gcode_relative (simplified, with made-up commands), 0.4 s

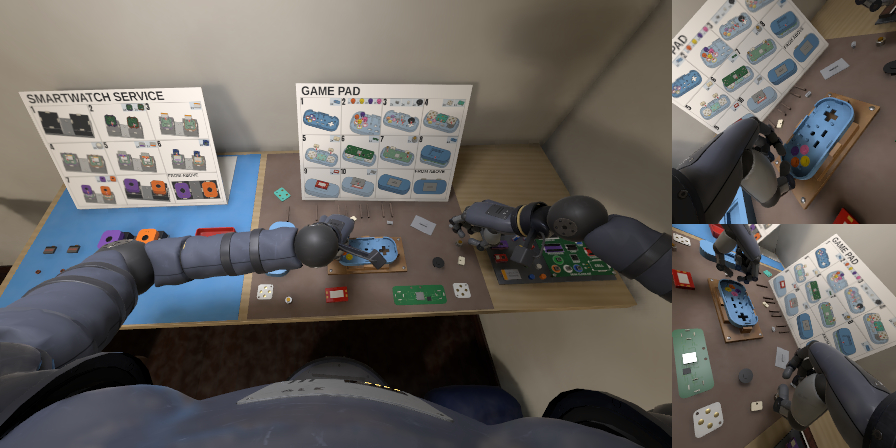R 447 -271 89, 0 0 -100, 69 72 0, 1, tips 17 35 106, 18 59 108, 6 43 74, -10 41 66, -21 39 59. L 428 11 50, 0 0 -100, -97 24 0, 2, tips 17 -34 106, 19 -58 108, 6 -44 69, -10 -41 61, -21 -40 55. Base. Head 4 58. Camera 119 4 652, 53 4 -85, 7 -100 0

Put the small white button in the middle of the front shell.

T1 G91 G1 X0.0 Y0.0 Z0.0 A0.0 B0.0 C0.0 S1.3
T2 G91 G1 X2.5 Y71.0 Z-1.6 A0.1 B0.3 C-18.5 S1.8
T2 M100 (index) 0.0 0.0 1.0
T2 M100 (middle) 0.0 0.4 3.3
T2 M100 (ring) 0.0 0.1 1.4
T2 M100 (little) 0.0 0.2 2.1
